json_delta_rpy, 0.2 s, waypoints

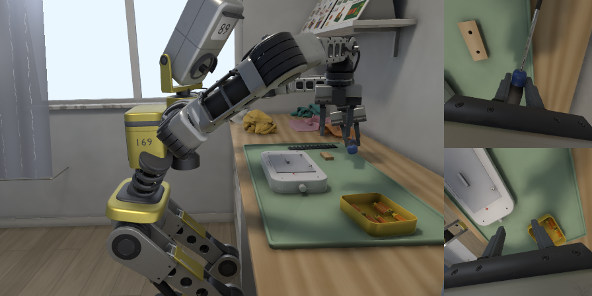R 447 -150 183, -1 0 -100, 96 -28 -1, 52. L 604 105 80, 21 -8 -98, 90 -38 22, 27. Base. Camera 136 -999 383, 1 96 -27, 100 -2 -2

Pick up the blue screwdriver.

{"right": {"position": {"x": 0.1, "y": 0.0, "z": 0.0}}, "left": {"position": {"x": -8.1, "y": -4.9, "z": 15.7}, "rotation": {"roll": 5.5, "pitch": -7.0, "yaw": -20.9}, "grip": 0.00}, "base": {"forward": -0.2, "left": 0.0, "turn_left": 0.0}}
